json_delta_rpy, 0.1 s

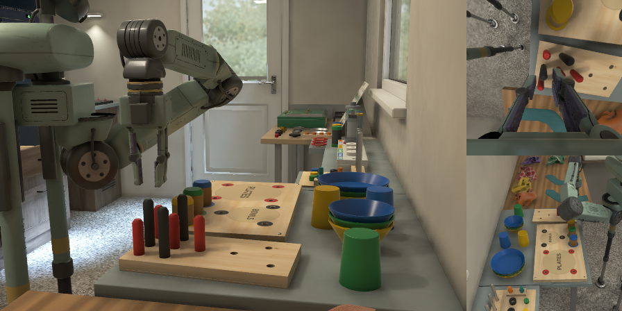R 387 -208 156, 0 1 -100, 99 -15 0, 30. Base. Camera 501 -1106 351, 5 98 -18, 100 -5 -1

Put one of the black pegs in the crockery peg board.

{"arm": {"position": {"x": -0.8, "y": -1.5, "z": -3.8}, "rotation": {"roll": -0.2, "pitch": 0.1, "yaw": -0.1}}}
